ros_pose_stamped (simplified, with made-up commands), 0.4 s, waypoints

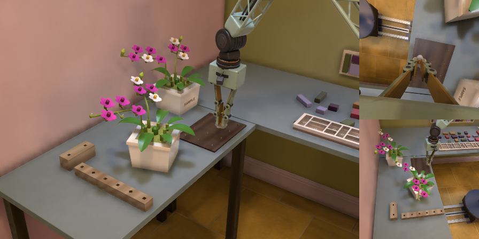R 803 -228 95, 5 0 -100, 100 4 5, 11. Camera 65 1077 921, 51 -71 -49, -81 -59 1
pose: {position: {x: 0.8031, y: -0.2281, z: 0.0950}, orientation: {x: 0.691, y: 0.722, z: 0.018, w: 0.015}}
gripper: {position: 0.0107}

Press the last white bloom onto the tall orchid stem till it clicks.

pose: {position: {x: 0.8238, y: -0.1143, z: 0.1905}, orientation: {x: 0.723, y: 0.686, z: 0.073, w: 0.034}}
gripper: {position: 0.0000}
